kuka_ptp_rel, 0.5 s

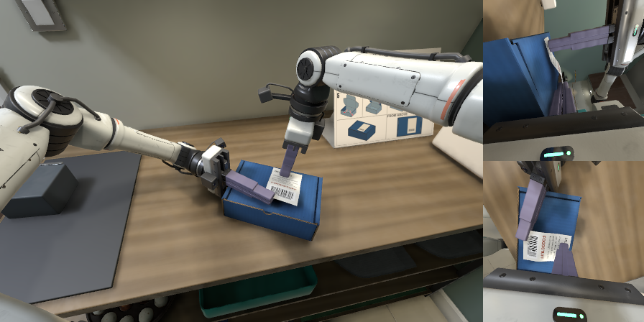R joints 102 -7 -110 48 117 -79 -41, 551 57 86, 0 9 -100, 100 3 0, 0. L joints 88 36 -136 70 -151 -80 -47, 455 78 88, -22 -97 -1, -2 0 100, 0. Torso joints 354. Base. Head 20 42. Camera 149 29 470, 70 26 -67, 34 -94 0

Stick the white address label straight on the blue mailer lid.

R: PTP_REL {A1 -0.62, A2 -0.01, A3 -0.11, A4 -0.08, A5 -0.36, A6 0.41, A7 -0.06}
L: PTP_REL {A1 -0.16, A2 -0.17, A3 0.05, A4 -0.45, A5 0.04, A6 -0.23, A7 0.12}
